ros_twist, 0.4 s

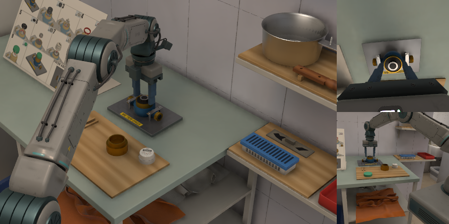R 726 150 870, 0 -1 -100, -25 -97 1, 54. Base. Camera -466 -603 1786, 72 40 -57, 50 -87 2

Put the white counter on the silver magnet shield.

twist: {linear: {x: -0.011, y: -0.007, z: 0.034}, angular: {x: 0.00, y: 0.00, z: 0.04}}
gripper: {position: 0.054}
cmd_vel: {linear: {x: 0.000, y: 0.000}, angular: {z: 0.000}}
